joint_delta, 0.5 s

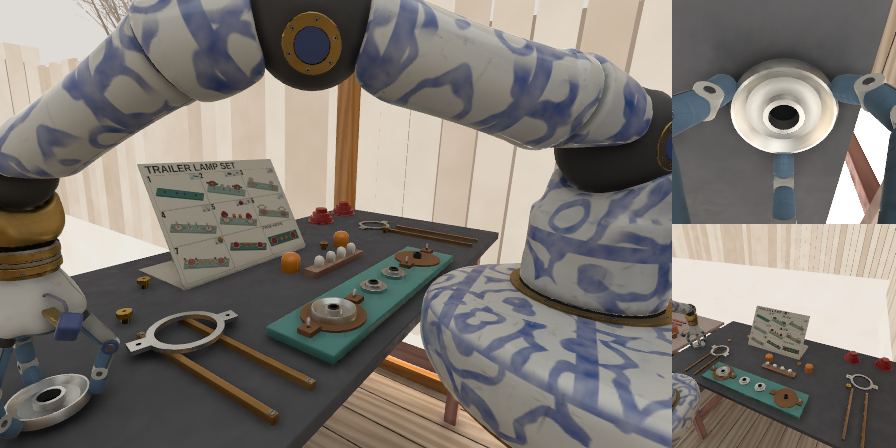R joints -52 71 -35 57 38 61 -41, 553 370 24, 1 1 -100, 50 87 1, 75, tips 0 -45 146, 39 22 146, -39 22 146. Torso joints 584. Base. Camera 92 486 319, 53 -81 -23, -83 -56 3

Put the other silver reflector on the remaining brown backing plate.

R499346481773506414347485t500507499i490495498m511494498
